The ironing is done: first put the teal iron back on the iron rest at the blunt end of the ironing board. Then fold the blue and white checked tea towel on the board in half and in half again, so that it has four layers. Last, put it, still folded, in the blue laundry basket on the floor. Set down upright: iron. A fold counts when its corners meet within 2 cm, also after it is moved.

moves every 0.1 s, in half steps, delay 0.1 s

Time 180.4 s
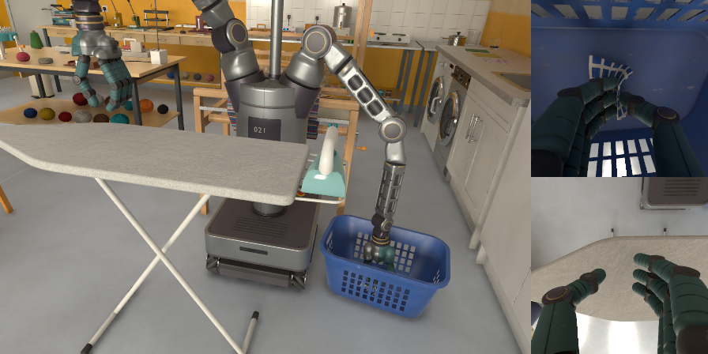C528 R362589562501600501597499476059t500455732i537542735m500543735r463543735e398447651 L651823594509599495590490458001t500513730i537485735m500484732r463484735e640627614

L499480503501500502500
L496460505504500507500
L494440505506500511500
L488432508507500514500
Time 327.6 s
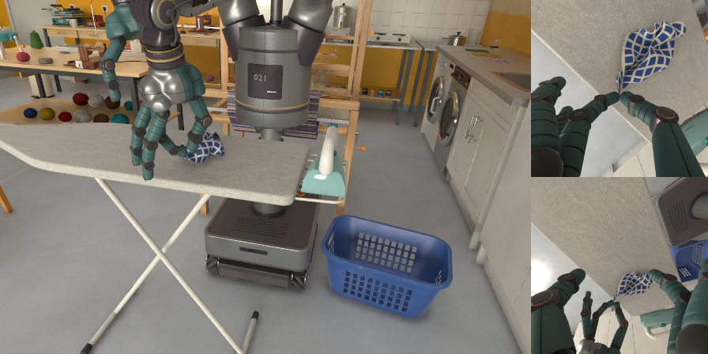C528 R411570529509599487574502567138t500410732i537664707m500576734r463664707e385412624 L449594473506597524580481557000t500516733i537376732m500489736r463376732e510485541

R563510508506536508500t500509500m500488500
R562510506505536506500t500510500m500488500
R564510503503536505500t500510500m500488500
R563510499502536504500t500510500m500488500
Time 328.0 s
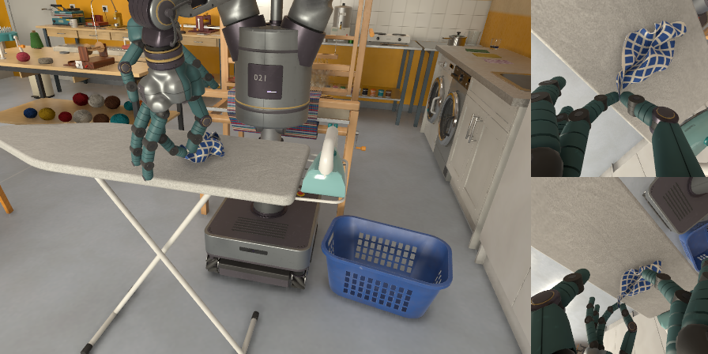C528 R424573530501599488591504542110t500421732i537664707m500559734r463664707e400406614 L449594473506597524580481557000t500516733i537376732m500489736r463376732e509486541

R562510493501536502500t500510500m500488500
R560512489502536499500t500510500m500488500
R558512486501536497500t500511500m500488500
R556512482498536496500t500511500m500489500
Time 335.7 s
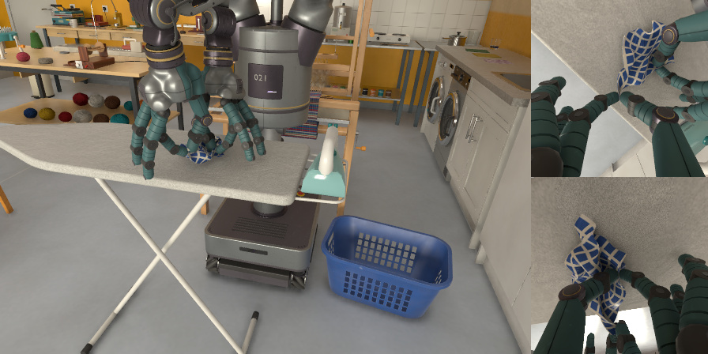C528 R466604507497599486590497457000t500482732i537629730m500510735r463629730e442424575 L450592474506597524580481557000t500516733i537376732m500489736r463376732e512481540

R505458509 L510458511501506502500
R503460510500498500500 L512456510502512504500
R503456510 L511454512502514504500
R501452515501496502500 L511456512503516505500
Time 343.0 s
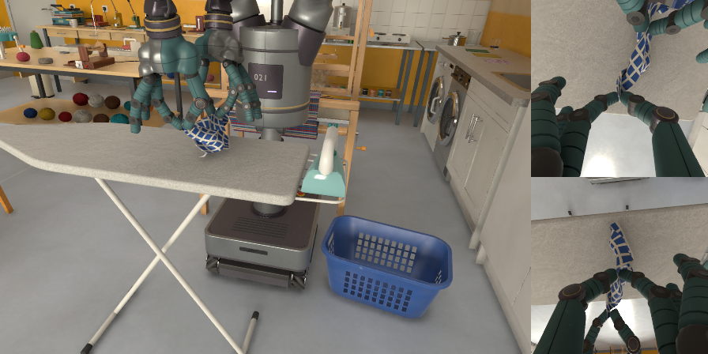C528 R462586528496598482594497467000t500482732i537625732m500510735r463625732e440404591 L442584491505598518599498486000t500516733i537376732m500489736r463376732e523463539

R457532513498508501500 L454534515496510505500
R457530513500506500500 L454534515
R455530514500504500500 L455532512496502502500
R457528513 L454532515
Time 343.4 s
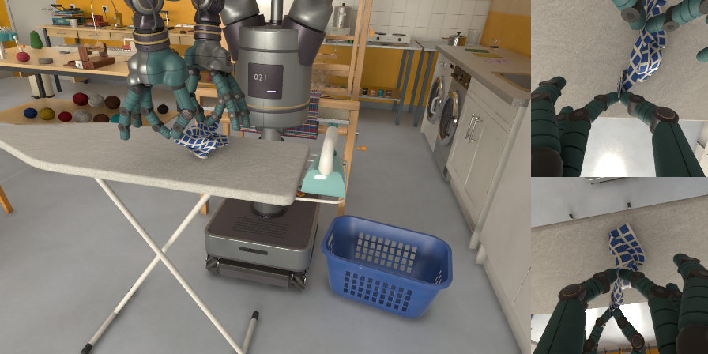C528 R453594530496598482592496461000t500482732i537625732m500510735r463625732e441407588 L432592494504598517598499480000t500516733i537376732m500489736r463376732e514470540

R458528515 L455530514
R457526513 L455528514
R459526512 L455528514
R463522510 L459526512
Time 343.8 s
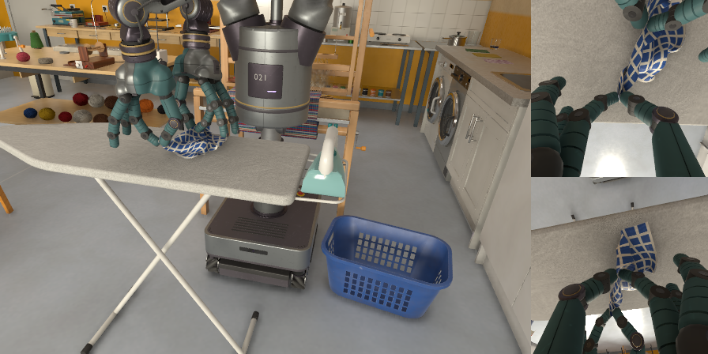C528 R445599532496598482592496461000t500482732i537625732m500510735r463625732e442409586 L424598496505598517598499480000t500516733i537376732m500489736r463376732e507476543

R472518510 L467522510
R483508506 L481512507
hold
R504498503
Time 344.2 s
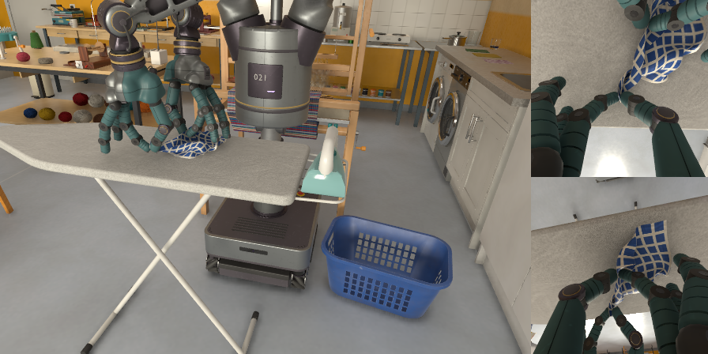C528 R439603533497598482592496461000t500482732i537625732m500510735r463625732e444411583 L417603498505598517598498480000t500516733i537376732m500489736r463376732e499482546

hold
L503496501499502503500
R502498504
hold
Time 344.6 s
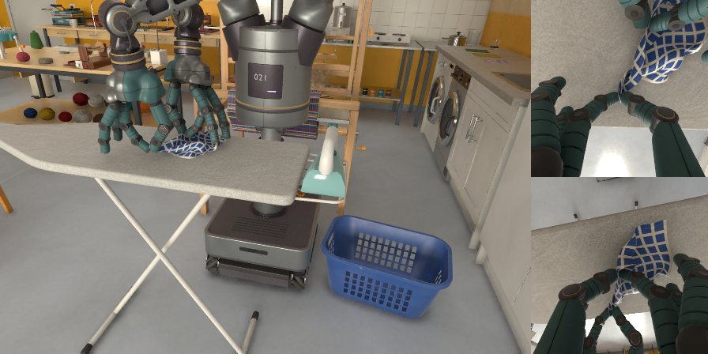C528 R439603533496598482592496461000t500482732i537625732m500510735r463625732e445412583 L417603498504599516598499479000t500516733i537376732m500489736r463376732e500481546

hold
hold
L503496501
hold
L503496501
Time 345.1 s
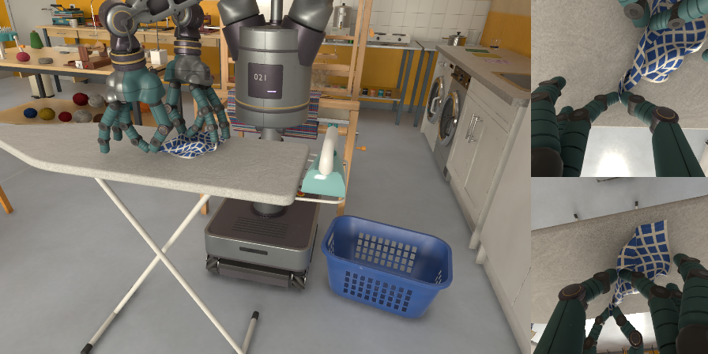C528 R439603533496598482592497461000t500482732i537625732m500510735r463625732e446412583 L417603497504599516598499479000t500516733i537376732m500489736r463376732e500481546

R505498504
hold
hold
hold
hold
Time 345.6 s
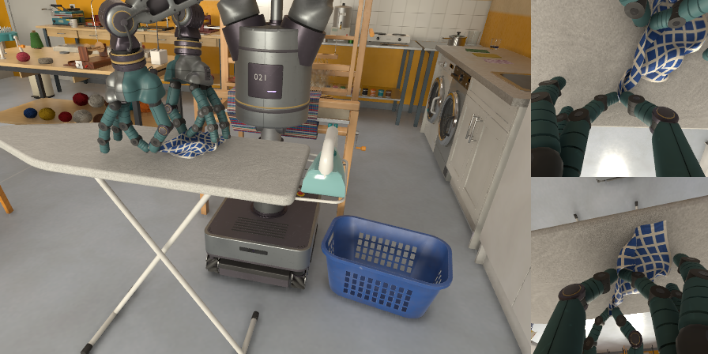C528 R439603533496598482592497461000t500482732i537625732m500510735r463625732e446411583 L417603497504599516598499479000t500516733i537376732m500489736r463376732e500481546

Rt500519490i500507497m500469483r500507497 Lt500480489i500493497m500533482r500492497
Rt500504496i500524487m500493493r500524487 Lt500497495i500479489m500509492r500480490
Rt500490499i500529483m500513498r500526485 Lt500512499i500470483m500488498r500471483
Rt500487501i500526482m500518500r500521486 Lt500515500i500474483m500482499
Rt500486502i500519485m500519502r500520485 Lt500516501i500481485m500480501r500481486
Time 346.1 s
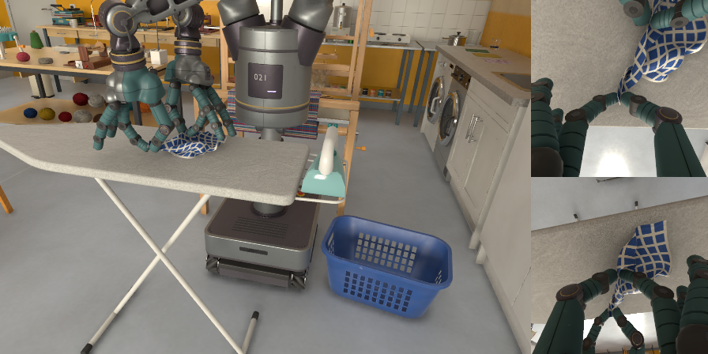C528 R439603533496598482592497461015t500476731i537653716m500519733r463650718e446411583 L416603497504599516598500479015t500524731i537345715m500481733r463349717e500481546

Rt500493501i500511491m500509501 Lt500508501i500493494m500490501r500487490
Lt500502501i500489490m500498501r500491493
Rm500499500 Lt500499500i500494494
Li500495495
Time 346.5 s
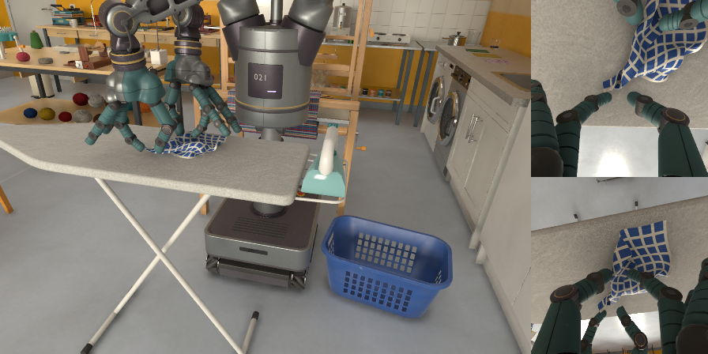C528 R439603533496598482592497461031t500469732i537664707m500529734r463663708e446411583 L416603497504599516598500479032t500532732i537339710m500471734r463336707e500481546

Li500494495m500501500
Li500496496
Li500496496
hold
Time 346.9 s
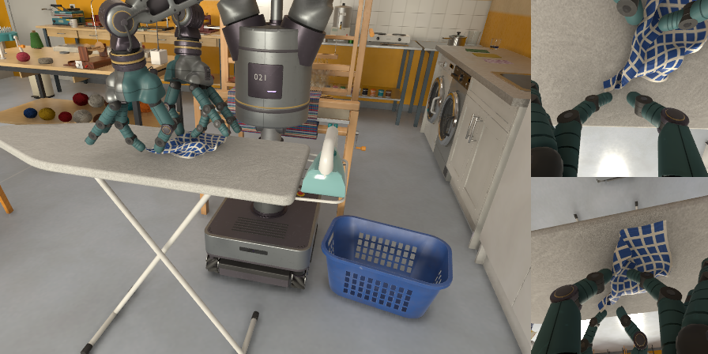C528 R439603533496598482592497461030t500469732i537664707m500528734r463663708e446411583 L416603497504599516598500479030t500531732i537337708m500472735r463336707e500481546

hold
R489486505t500495500m500505500 L499478503t500505500m500496500
R477472507t500490500m500510500 L497458504t500510500m500490500
R465460511t500486500m500514500 L496442505500498500500t500514500m500486500
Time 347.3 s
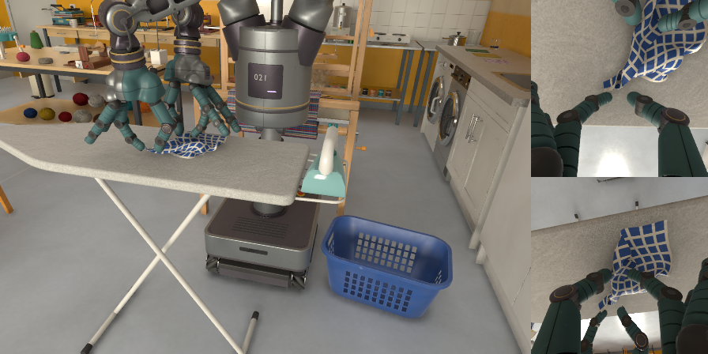C528 R437601533495598482592497461039t500465732i537664707m500532734r463663708e441410585 L416600497504599515598500479038t500535732i537336707m500468735r463336707e500479546

R463458515502500499500 L500442504
R462456517505496497500e371494560 L515442499499496498500e515474494
R461452520510492497500e370500567 L533442494497494499500e536464486
R460446523514486497500e384502567 L554442488496492500500
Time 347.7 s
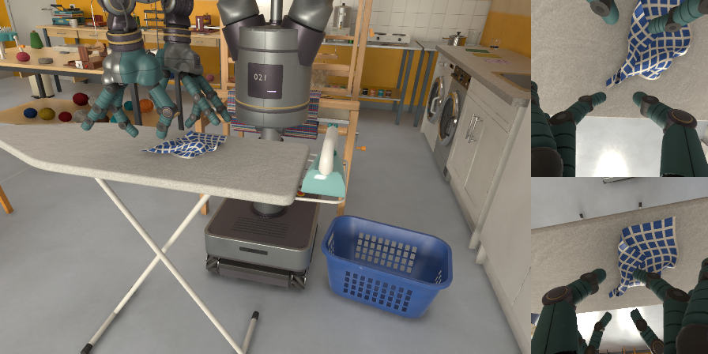C528 R430594536496599484593498463059t500455732i537664707m500542734r463663708e426407593 L417590497504599514598499481059t500545732i537336707m500458735r463336707e502473546

R460442527519482497500e398506564 L569446485496490502500
R455438535520480494500e411504564 L575446484498488501500
R447436545520476494500 L577448483497488499500
R438438550513474495500 L567454486497490499500
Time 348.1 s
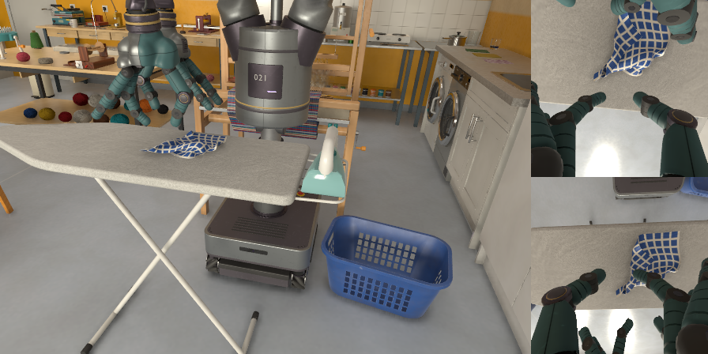C528 R419581543499600497597500478060t500455732i537664707m500543734r463663708e404404611 L431579493502600509599499489059t500545732i537336707m500457735r463336707e520456541

R437444553508476498500 L552464491499492498500
R448456547502482499500 L535476493
R462468535500486500500 L516488496502498499500
R478482523 L506496499
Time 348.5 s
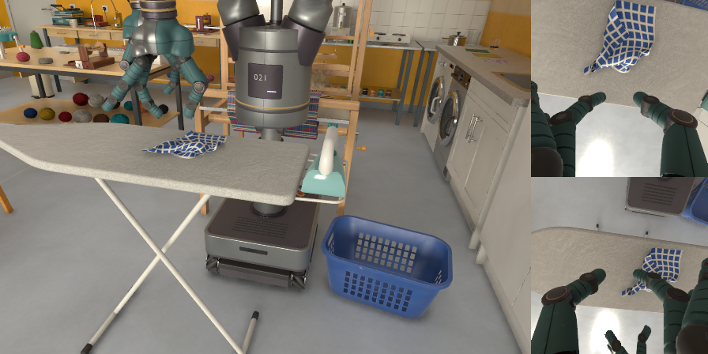C528 R409572553500600499600500493060t500455732i537664707m500543734r463663708e398400625 L438574492502600508600499493059t500545732i537336707m500457735r463336707e527450541

R491490509503498501500
R501496502503500501500
hold
L504496503
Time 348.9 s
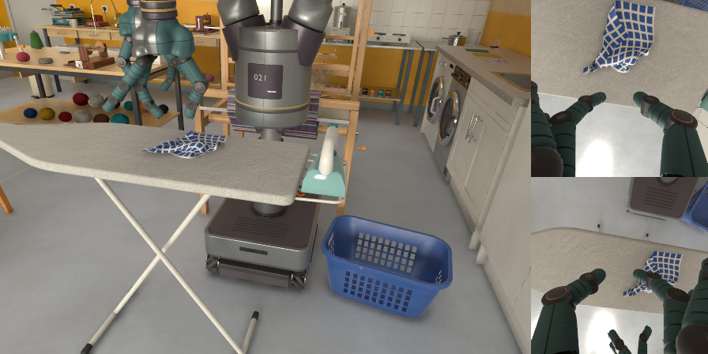C528 R407571553500600500600500494060t500455732i537664707m500543734r463663708e398399626 L438574491502600509600499493059t500545732i537336707m500457735r463336707e527451541

hold
hold
R501494502
hold
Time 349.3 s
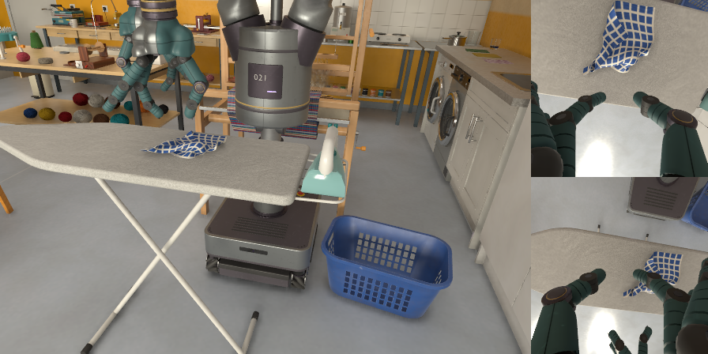C528 R407571554500600500600500494060t500455732i537664707m500543734r463663708e398399626 L438574492502600509600499493059t500545732i537336707m500457735r463336707e527451541

hold
R503496501
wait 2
R508500503500492500500t500503500m500497500 L486506507500502500500t500497500m500503500
R514502502500484500500t500505500m500495500 L466516513500506500500t500495500m500505500
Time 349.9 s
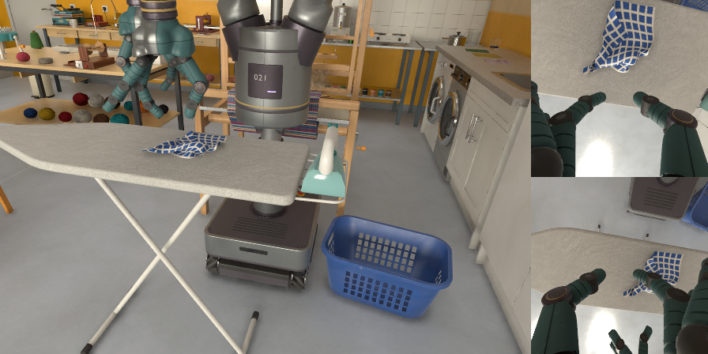C528 R407571553500600500600500494060t500455732i537664707m500543734r463663708e398399626 L438574491502600509600499493059t500545732i537336707m500457735r463336707e527451541

R521506501500476500500t500505500 L448528518500508500500m500505500
R523508501498470501500t500505500m500495500 L444530518498508501500t500495500m500504500
R528508501500464500500t500506499i500497503m500491498r500499500 L445532519498508501500t500494499i500503502m500509498r500502501
R530508502500462500500t500502500i500500499m500499500r500501499 L445530519498510501500t500498500i500499500m500502500r500500499
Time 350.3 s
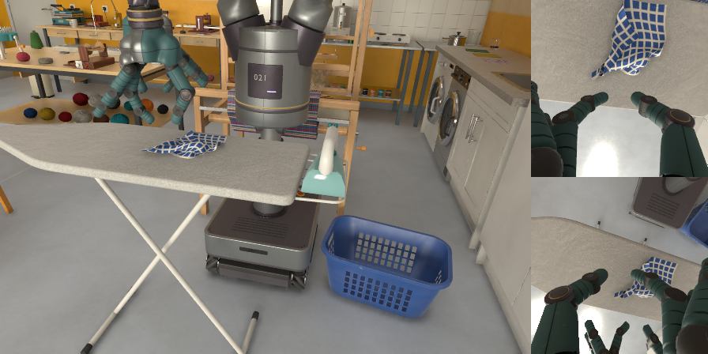C528 R411573553500600500599500516045t500461732i537664707m500535734r463662709e397401624 L427581495503599510599499488046t500539732i537337707m500465734r463337708e515459542

R530508502500462500500i500500499m500501501r500504496 L446530517499510503500t500495499i500502502m500508498r500501501
R529510503498462501500i500502498r500506494 L446530517497510504500t500501501i500498499m500497501r500498498
R530508502500462500500i500504496r500505495 L454526515497508504500
R530508502500464500500i500504496r500505495 L464518514
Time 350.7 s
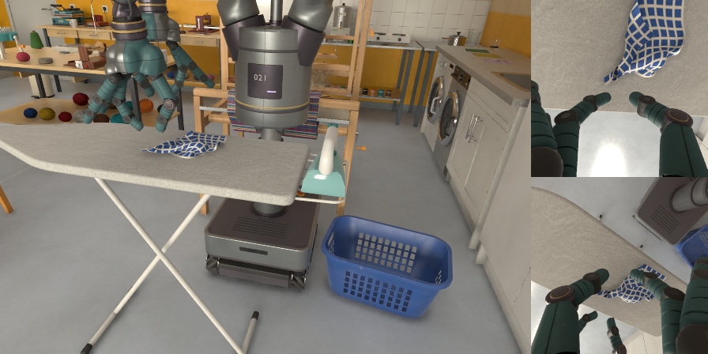C528 R416575553500600500592500539046t500462732i537659711m500536735r463660710e397402623 L417587497503599510598499481041t500537732i537336707m500467734r463337707e507465545

R530510501499464498500i500506494r500504496 L483508506t500501500
R530510501499462498500i500504496 L496500505
R530508502500462500500i500504496 L503494501
R529508503500464500500i500504496r500504496
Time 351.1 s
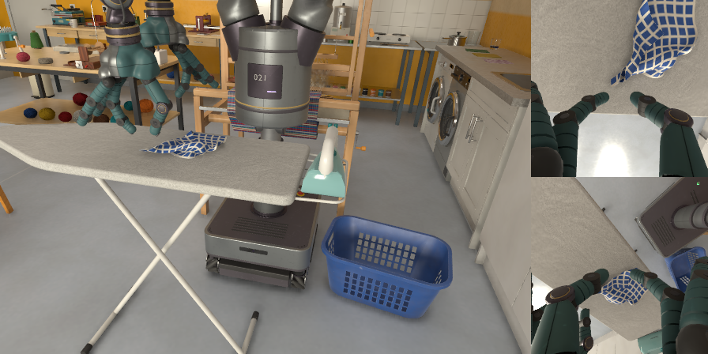C528 R421578553500600500578500562046t500462732i537658712m500536735r463659712e396404620 L413589499503600509598499480045t500538732i537336707m500464735r463336706e503468546

R530510502498464501500i500504496r500504496 L503494501500502500500
R529512499497464499500i500504496r500504496
R528512497497468499500i500504496r500504496 L502496504
R524512494498472501500i500504496r500504496
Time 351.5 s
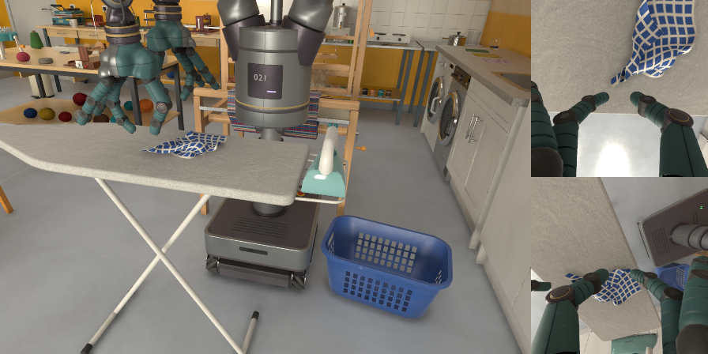C528 R427581553500600500560501580046t500462732i537654715m500536735r463656714e396406617 L413589499503600509598499479045t500538732i537336707m500464735r463336706e502468546

R525514492496476502500i500506495r500508493
R525516487495476503500r500509492
R525516487494478501500
R523518488495478503500i500506494r500506494
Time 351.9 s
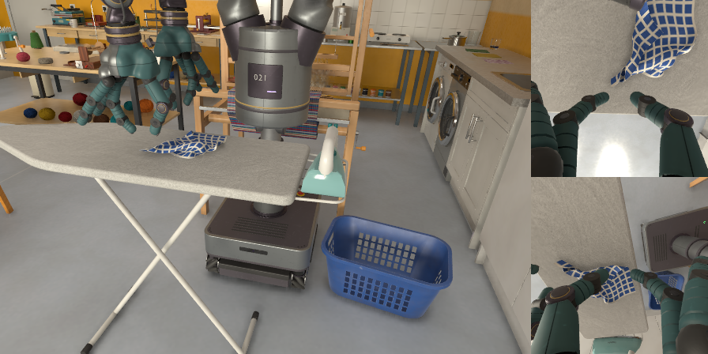C528 R431584551499600497544503590046t500462732i537655715m500536735r463659711e397409613 L413589499503600509598499479045t500538732i537336707m500464735r463336706e503468546

R522518486495478503500i500506494r500506494
R524518485495476503500i500511491r500506494
R524518485494478501500i500510492
R524516485492478502500i500510491
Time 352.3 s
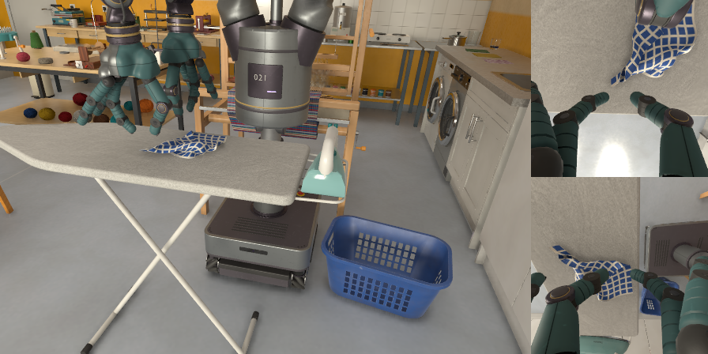C528 R436589547498600493527507596046t500462732i537662709m500536735r463659711e399412606 L413589499503600509598499479045t500538732i537336707m500464735r463336706e503468546

R521514489494482501500i500503497
R516510492495486503500
R509504495496492502500
hold
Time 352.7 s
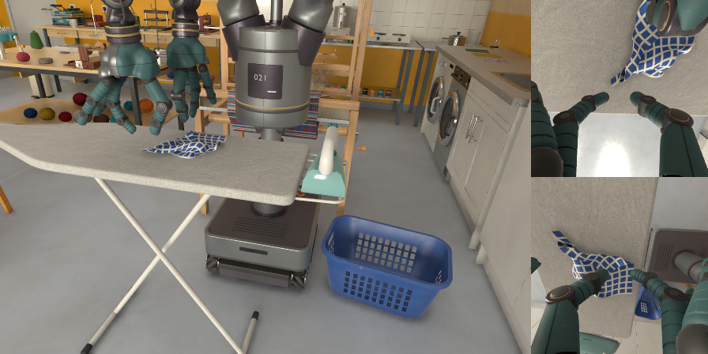C528 R438592545497599490516510598046t500462732i537665706m500536735r463659711e401414603 L413589499503600509598499479045t500538732i537336707m500464735r463336706e502468546

hold
hold
L512492498498492501500t500505500m500494500
L525486492498484501500t500507500m500493500e521496489
L539478484496474500500
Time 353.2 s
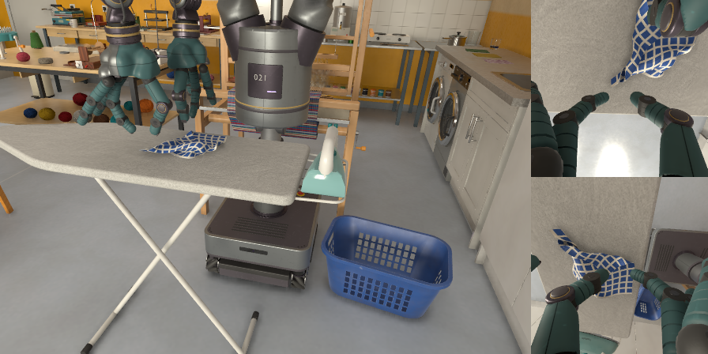C528 R438592545498599490516511598046t500462732i537665706m500536735r463659711e401414603 L414589498502600508599499483051t500541732i537336707m500461735r463336706e505466545

L545474483496468500500
L550472479496464500500
L552470478496462500500
L552470478497462499500
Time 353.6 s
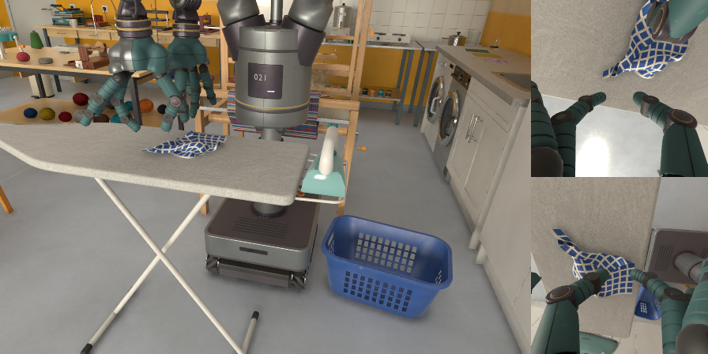C528 R439592545498599490517511598046t500462732i537665706m500536735r463659711e401414603 L422584494501600505600499506059t500545732i537336707m500458735r463336706e514457543

L553470480497462499500
R505498497504500500500 L553472480497462499500
R509502495508500498500 L551472481496464500500
R512504492512500498500 L551474481497464499500e528482497
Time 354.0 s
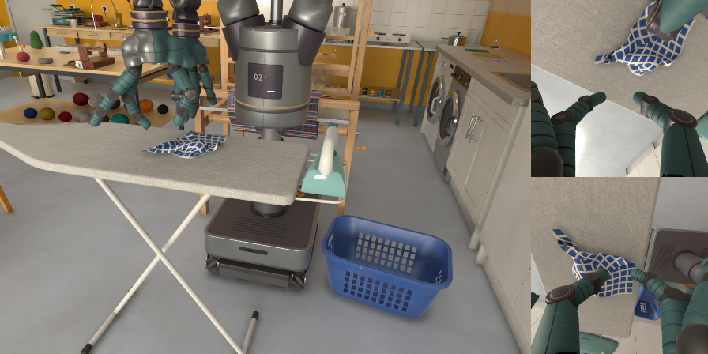C528 R439592545498600490517510598046t500462732i537665706m500536735r463659711e400414603 L431580490500600502596500530059t500545732i537336707m500458735r463336706e520451543

R512506494512500498500 L549478481499462498500e523488497
R513504491512500496500 L548482484501462497500e521492498
R512504494512500496500 L545484486501462497500
R512504492512500496500 L543486487500462500500
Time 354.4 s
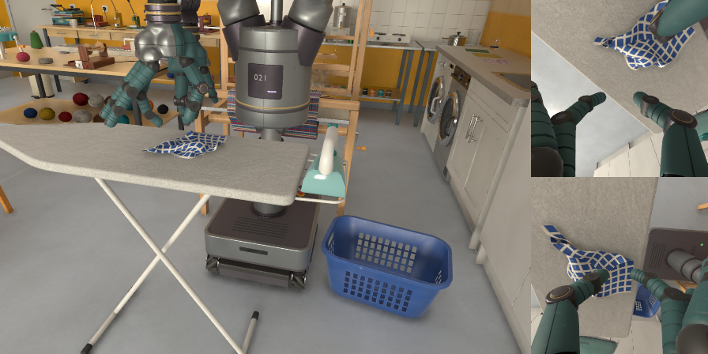C528 R441594543500600500516501599046t500462732i537665706m500536735r463659711e398420599 L440576486500600500584500554059t500545732i537336707m500458735r463336706e526445543

R514506493512500496500 L543488487500462500500
R513506491512500496500 L545488488500462500500
R512504494512500498500 L545486488502464499500
R512504492511500499500 L544486489502464499500
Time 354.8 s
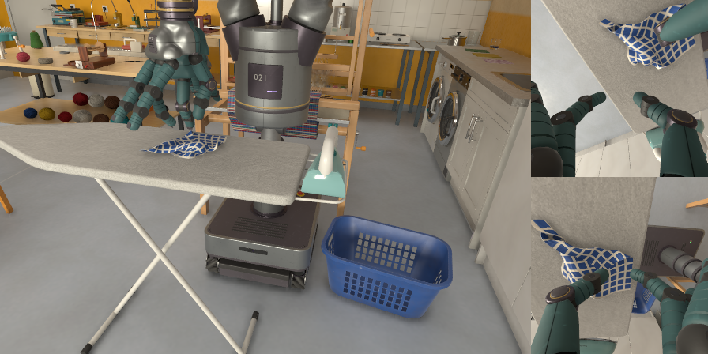C528 R443595542502600509516491598046t500462732i537665706m500536735r463659711e396427595 L448574483500600500566501575059t500545732i537336707m500458735r463336706e531440544

R514504493510500497500 L543488487502462499500
R513506491510502497500 L541488488500464500500
R512506494512502496500 L537488490500468500500
R512504494510500497500 L528490493500476500500
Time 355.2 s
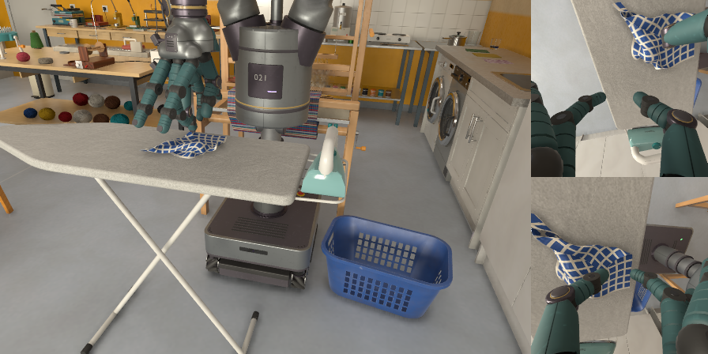C528 R445597540504598517516482597046t500462732i537665706m500536735r463659711e396433591 L457573480500600500544500590059t500545732i537336707m500458735r463336706e535436545

R510502497508498498500 L521494496501484497500
R506500499504500500500
hold
L502496504500500500500
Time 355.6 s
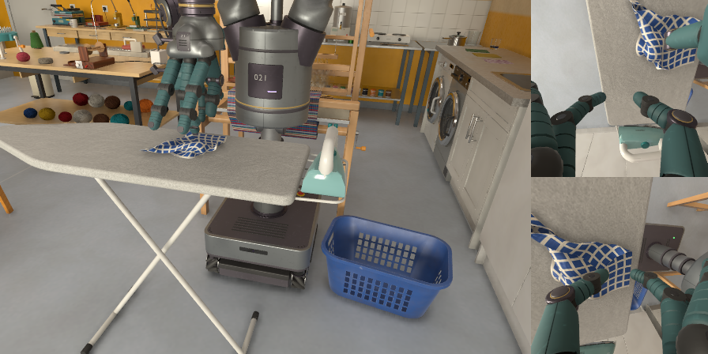C528 R447598539506597524516476596046t500462732i537665706m500536735r463659711e396438587 L461572478500600500532500595059t500545732i537336707m500458735r463336706e536435545

hold
hold
hold
hold
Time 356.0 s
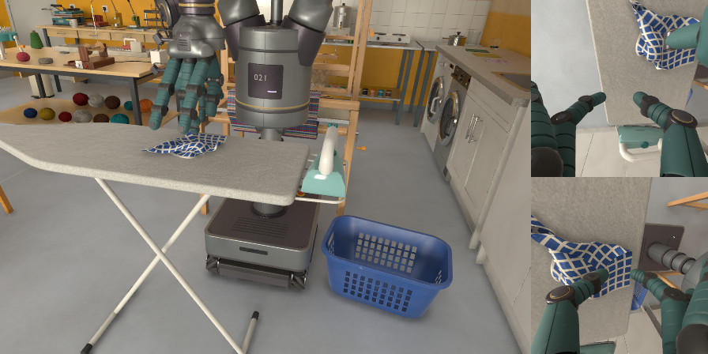C528 R447598539506597523516476596046t500462732i537665706m500536735r463659711e396438587 L461572478500600500532500595059t500545732i537336707m500458735r463336706e536435545

R500498500
hold
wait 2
R501506502
R501516502
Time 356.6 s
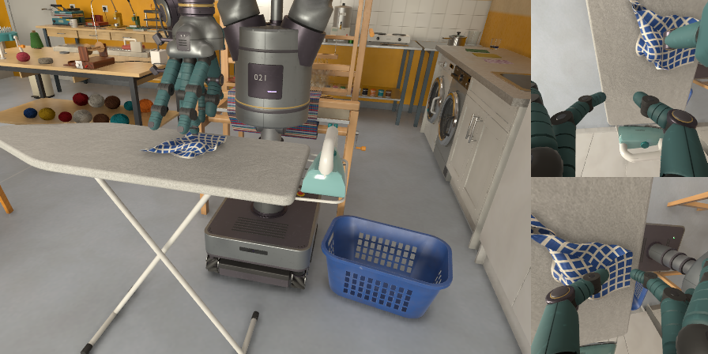C528 R447598539506597523516476596046t500462732i537665706m500536735r463659711e396438587 L461572478500600500532500595059t500545732i537336707m500458735r463336706e536435545

R501522502
R503520501
R503520501 L501496502
R503518501
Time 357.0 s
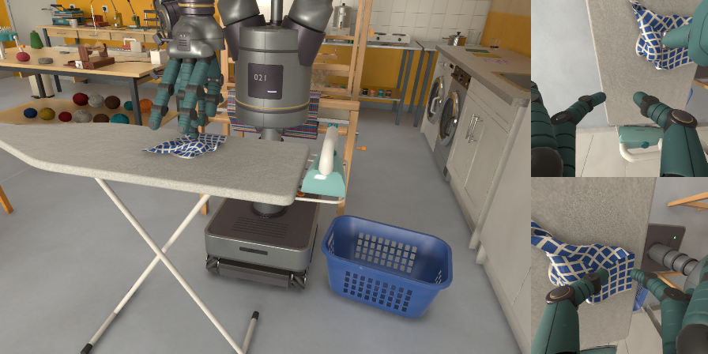C528 R447603539506597524516476596046t500462732i537665706m500536735r463659711e396442585 L461572478500600500532500595059t500545732i537336707m500458735r463336706e536435545

R501510502
hold
hold
hold
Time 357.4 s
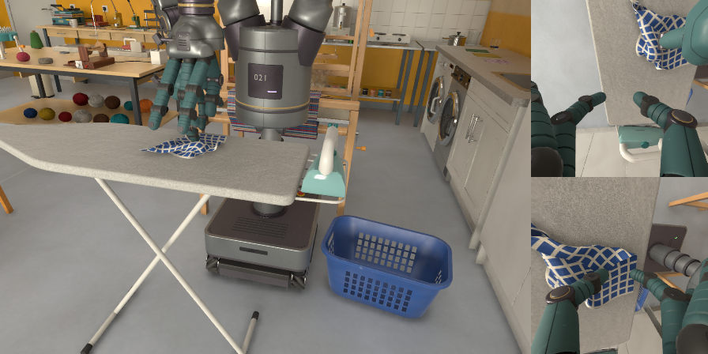C528 R447605539506597524516476596046t500462732i537665706m500536735r463659711e396443585 L461572478500600500532500595059t500545732i537336707m500458735r463336706e536435545

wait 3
R504498503
hold
hold
R501498502
hold
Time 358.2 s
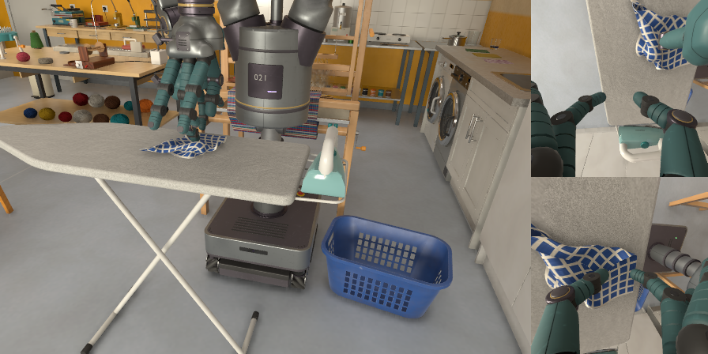C528 R447605539506597523516476596046t500462732i537665706m500536735r463659711e397442585 L461572478500600500532500595059t500545732i537336707m500458735r463336706e536435545

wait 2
R501498502
hold
R502500504
hold
R501498502
Rt500499500
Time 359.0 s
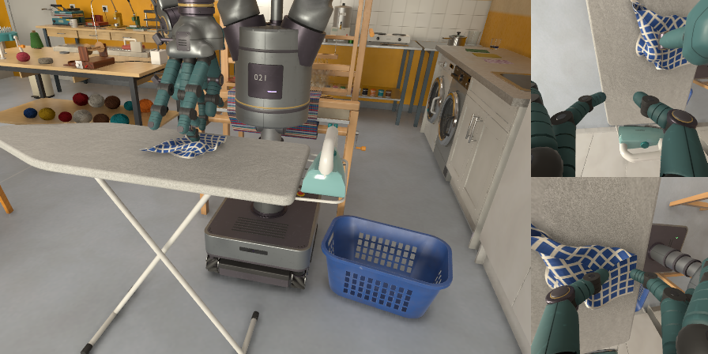C528 R447605539506597523516476596046t500462732i537665706m500536735r463659711e396442585 L461572478500600500532500595059t500545732i537336707m500458735r463336706e536435545

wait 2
R493498508
R484498513
R478498518
R478498518
